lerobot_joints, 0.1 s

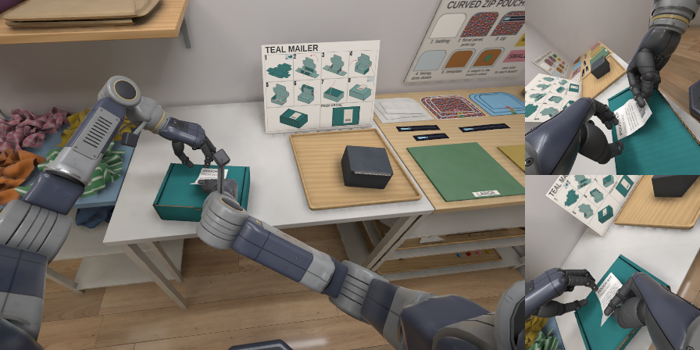R joints -6 31 -52 99 -16 -84 152, 515 92 936, 62 69 -38, 49 -72 -50, 0, tips 7 51 119, 19 38 119, 6 45 62, -10 43 56, -22 41 51. L joints 23 71 -56 50 91 -88 -70, 591 111 936, 0 -6 -100, 1 100 -6, 28, tips 15 -25 124, 23 -68 126, 6 -68 126, -10 -40 66, -21 -39 60. Torso joints 553. Base. Head -7 49. Camera 112 -8 1412, 65 -8 -75, -12 -99 0
{"right_j1.pos": -5.9, "right_j2.pos": 31.3, "right_j3.pos": -52.4, "right_j4.pos": 99.1, "right_j5.pos": -15.6, "right_j6.pos": -84.1, "right_j7.pos": 151.9, "right_grip.pos": 0, "right_thumb_x.pos": 6.6, "right_thumb_y.pos": 50.5, "right_thumb_z.pos": 119.3, "right_index_x.pos": 19.2, "right_index_y.pos": 37.5, "right_index_z.pos": 119.3, "right_middle_x.pos": 6.4, "right_middle_y.pos": 45.4, "right_middle_z.pos": 62.3, "right_ring_x.pos": -10.0, "right_ring_y.pos": 42.9, "right_ring_z.pos": 55.6, "right_little_x.pos": -21.8, "right_little_y.pos": 41.4, "right_little_z.pos": 50.8, "left_j1.pos": 23.5, "left_j2.pos": 70.9, "left_j3.pos": -55.6, "left_j4.pos": 50.4, "left_j5.pos": 91.5, "left_j6.pos": -88.3, "left_j7.pos": -70.3, "left_grip.pos": 29, "left_thumb_x.pos": 14.9, "left_thumb_y.pos": -25.3, "left_thumb_z.pos": 124.4, "left_index_x.pos": 23.4, "left_index_y.pos": -68.1, "left_index_z.pos": 125.7, "left_middle_x.pos": 6.1, "left_middle_y.pos": -68.4, "left_middle_z.pos": 125.7, "left_ring_x.pos": -9.9, "left_ring_y.pos": -40.0, "left_ring_z.pos": 66.0, "left_little_x.pos": -21.3, "left_little_y.pos": -38.8, "left_little_z.pos": 59.7, "t1.pos": 553.2, "forward.pos": 0.0, "left.pos": 0.0, "turn_left.pos": 0.0, "pan.pos": -6.9, "tilt.pos": 48.6}

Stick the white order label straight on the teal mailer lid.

{"right_j1.pos": -6.3, "right_j2.pos": 31.6, "right_j3.pos": -52.2, "right_j4.pos": 99.0, "right_j5.pos": -15.8, "right_j6.pos": -84.7, "right_j7.pos": 152.3, "right_grip.pos": 0, "right_thumb_x.pos": 17.1, "right_thumb_y.pos": 61.5, "right_thumb_z.pos": 114.9, "right_index_x.pos": 20.4, "right_index_y.pos": 31.5, "right_index_z.pos": 115.6, "right_middle_x.pos": 6.4, "right_middle_y.pos": 45.4, "right_middle_z.pos": 62.4, "right_ring_x.pos": -10.2, "right_ring_y.pos": 43.2, "right_ring_z.pos": 55.4, "right_little_x.pos": -21.4, "right_little_y.pos": 41.4, "right_little_z.pos": 50.8, "left_j1.pos": 22.3, "left_j2.pos": 70.2, "left_j3.pos": -57.6, "left_j4.pos": 52.2, "left_j5.pos": 92.0, "left_j6.pos": -85.6, "left_j7.pos": -67.9, "left_grip.pos": 29, "left_thumb_x.pos": 15.0, "left_thumb_y.pos": -25.1, "left_thumb_z.pos": 124.4, "left_index_x.pos": 23.3, "left_index_y.pos": -68.2, "left_index_z.pos": 125.7, "left_middle_x.pos": 6.0, "left_middle_y.pos": -68.5, "left_middle_z.pos": 125.7, "left_ring_x.pos": -10.2, "left_ring_y.pos": -40.2, "left_ring_z.pos": 65.8, "left_little_x.pos": -20.6, "left_little_y.pos": -38.9, "left_little_z.pos": 59.8, "t1.pos": 552.4, "forward.pos": 0.1, "left.pos": 0.0, "turn_left.pos": 0.0, "pan.pos": -6.7, "tilt.pos": 48.6}
